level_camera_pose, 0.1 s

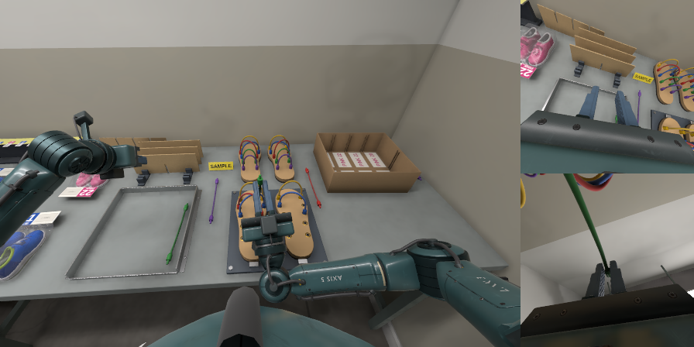R 0 343 345, -15 -48 86, -98 -1 -18, 11. L -338 335 434, -3 66 75, 99 -7 10, 31. Base. Camera 540, 0 66 75, 100 0 0
R500586336485452586402499482011 L415584358497566575599493510031 B500500500

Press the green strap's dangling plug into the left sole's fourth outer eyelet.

R500586336485452587402500482000 L416584358
